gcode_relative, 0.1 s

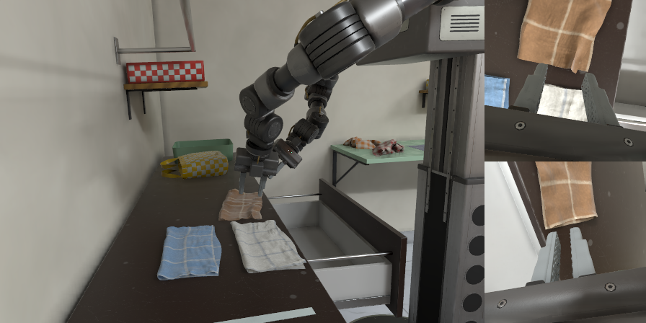R 413 -247 871, 72 20 -67, 69 -8 72, 14. L 515 10 891, 12 -39 -91, -98 10 -18, 42. Base. Camera 641 912 1162, -11 -97 -20, -99 12 -4

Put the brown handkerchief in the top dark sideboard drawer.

T1 G91 G1 X0.6 Y0.7 Z0.5 A0.3 B0.8 C-0.5 S13.8
T2 G91 G1 X0.2 Y0.5 Z0.5 A0.0 B0.0 C0.8 S41.9
